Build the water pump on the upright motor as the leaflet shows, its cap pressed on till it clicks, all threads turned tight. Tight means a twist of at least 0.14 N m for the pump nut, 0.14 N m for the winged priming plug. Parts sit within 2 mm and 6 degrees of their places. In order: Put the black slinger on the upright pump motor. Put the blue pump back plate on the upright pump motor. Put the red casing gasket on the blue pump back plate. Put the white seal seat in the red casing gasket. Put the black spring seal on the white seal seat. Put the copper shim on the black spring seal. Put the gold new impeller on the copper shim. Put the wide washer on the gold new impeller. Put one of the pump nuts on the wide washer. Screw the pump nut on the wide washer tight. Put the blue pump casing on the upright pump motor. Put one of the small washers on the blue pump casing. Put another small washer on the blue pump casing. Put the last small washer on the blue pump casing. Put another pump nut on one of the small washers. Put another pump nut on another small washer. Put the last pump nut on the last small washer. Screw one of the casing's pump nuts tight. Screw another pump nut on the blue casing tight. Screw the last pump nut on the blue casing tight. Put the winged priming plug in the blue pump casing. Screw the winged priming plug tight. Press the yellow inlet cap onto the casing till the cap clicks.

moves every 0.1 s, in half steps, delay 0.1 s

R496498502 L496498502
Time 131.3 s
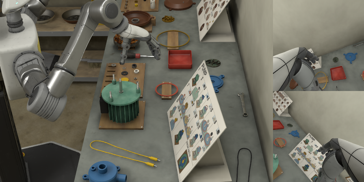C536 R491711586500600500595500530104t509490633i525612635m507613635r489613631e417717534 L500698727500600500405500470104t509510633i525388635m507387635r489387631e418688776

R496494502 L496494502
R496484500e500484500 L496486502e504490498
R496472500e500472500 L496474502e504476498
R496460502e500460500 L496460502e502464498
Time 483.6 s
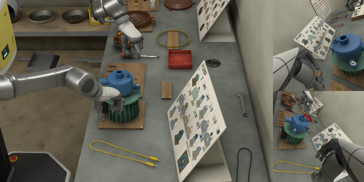C536 R463757564501600500574500567044t514521634i525580635m506581635r489543571e370683505 L480769673497600497415499553009t517468622i518431624m507453580r489456571e425694767

Re506500502 L493602536504450498500e504590500
L493602536504450498500e506586490
L493600536504452498500e504586486
L495594534504454498500e502582484
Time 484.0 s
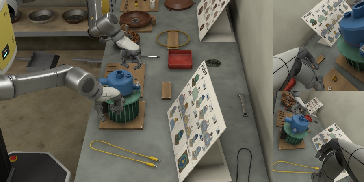C536 R463756564501600500574500567044t514521634i525580635m506581635r489543571e371682505 L479790680499600498402500520009t517468622i518431624m507453580r489456571e425712767

L496574526504464498500e504562482
L496548518504476498500
L498522510502488500500
hold
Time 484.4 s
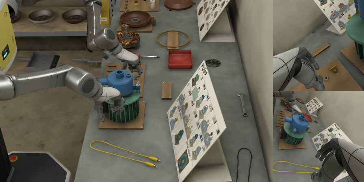C536 R463757564501600500574500567044t514521634i525580635m506581635r489543571e371682505 L479801684500600500400500501009t517468622i518431624m507453580r489456571e425721765

hold
hold
L498512500
L498526500
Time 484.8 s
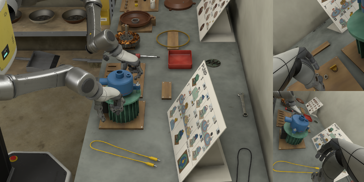C536 R463756564501600500574500567044t514521634i525580635m506581635r489543571e371682505 L479802684500600500400500501009t517468622i518431624m507453580r489456571e425722765

L498536500500498500500
L498536498
L498532500
L498524502500500498500
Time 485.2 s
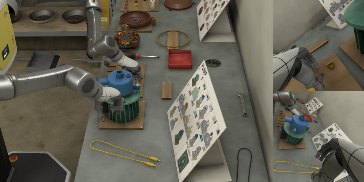C536 R463757564501600500574500567044t514521634i525580635m506581635r489543571e371682505 L479811684500600500400500500009t517468622i518431624m507453580r489456571e425728763

L498512502
hold
L498498500
Lt500497500i500504500
Lt501495500i501505500
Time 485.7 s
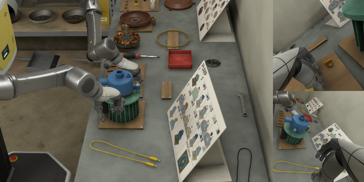C536 R463757564501600500574500567044t514521634i525580635m506581635r489543571e371682505 L479812684500600500400500500009t517467622i518431624m507453580r489456571e425729763

Li501505500
Lt501495500i501505500
Lt501495500i500505500
Lt501495500i500505500
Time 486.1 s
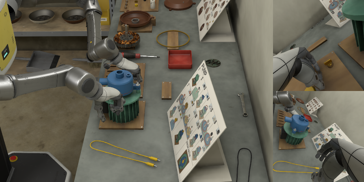C536 R463756564501600500574500567044t514521634i525580635m506581635r489543571e371682505 L479812684500600500400500500000t518461623i519438624m507453580r489456571e425729763

Lt500499500i500501499
Lt500497498i500504497m500500499r500500499
Lt501495498i501505497m500500497r500500497
Lm500500496
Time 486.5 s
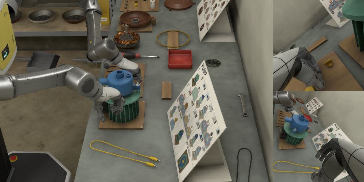C536 R463757564501600500574500567044t514521634i525580635m506581635r489543571e371682505 L479812684500600500400500500000t518461622i519438623m507453578r489456570e425729763

Lt501493498i501506498r500500497
Lt500495498i500504498m500500497r500500497
Lm500500497r500500497
Lt500495498m500500497r500500497
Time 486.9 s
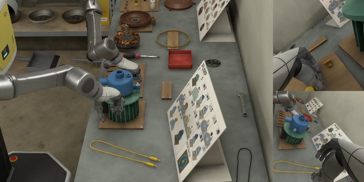C536 R463757564501600500574500567044t514521634i525580635m506581635r489543571e371682505 L479812684500600500400500500000t518461622i519438624m507453574r489456566e425729763

Lt500497499i500503499m500499497r500499498
L498496502m500500499
L498488502r500499500e504488498
L498482502m500500501
L498478500
